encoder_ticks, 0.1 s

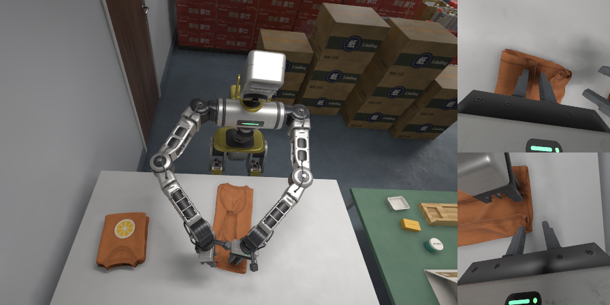R joints 77 30 -87 68 85 -64 -50, 594 -140 888, 22 26 -94, 98 -8 21, 35. L joints 74 0 -94 44 88 -53 38, 586 -50 828, 20 -34 -92, -12 -94 32, 22. Torso joints 425. Base. Camera 838 -182 1892, -62 9 -78, 2 99 10
2928,2389,1064,2820,3017,1321,1476,35,2889,2053,973,2553,3054,1445,2476,22,425,0,0,2048

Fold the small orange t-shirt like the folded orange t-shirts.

2928,2389,1064,2820,3017,1321,1477,35,2889,2041,975,2543,3052,1443,2478,22,425,0,0,2048
